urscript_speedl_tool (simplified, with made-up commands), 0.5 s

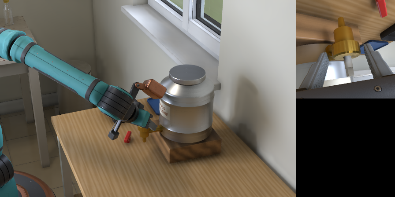R -17 880 1391, 37 71 60, -85 0 52, 60. Camera 1843, 0 49 87, 100 1 0

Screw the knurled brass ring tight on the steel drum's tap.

speedl(in_tool([0.000, 0.001, -0.001, -0.01, 0.00, -0.01]), a=5)
rq_move(116)
